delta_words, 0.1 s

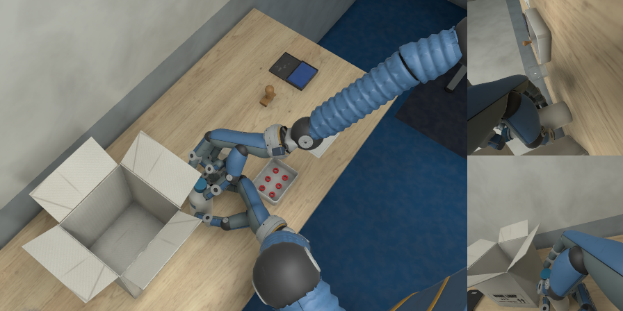R -42 1124 521, -53 65 -55, -71 1 70, 22, tips 27 41 198, 28 109 200, 11 70 119, -18 65 106. L -35 1252 520, -94 31 12, -13 0 -99, 60, tips 26 -31 198, 36 -117 200, 7 -117 200, -22 -116 194. Camera 1329, 3 88 47, 100 -4 0

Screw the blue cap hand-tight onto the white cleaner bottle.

R right 1 away 5 ccw 12 tipleft 1t500500500i500500500m500500500r500500500 L down 1 tipaway 0 close 15t502474495i501514497m500509498r500504499
